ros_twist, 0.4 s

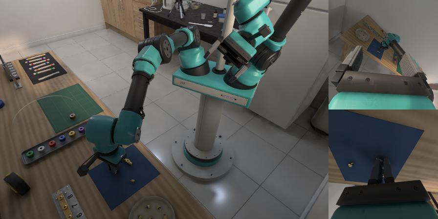R 839 -106 29, -1 0 -100, 4 -100 0, 8. L 555 137 362, 91 -26 -31, -8 -87 49, 94. Camera 1097 255 651, -65 -38 -66, -50 87 0

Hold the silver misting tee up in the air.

right_twist: {linear: {x: -0.008, y: 0.009, z: 0.093}, angular: {x: 0.23, y: 0.07, z: -0.52}}
right_gripper: {position: 0.000}
left_twist: {linear: {x: 0.024, y: -0.010, z: -0.019}, angular: {x: 0.78, y: -0.28, z: -0.34}}
left_gripper: {position: 0.094}
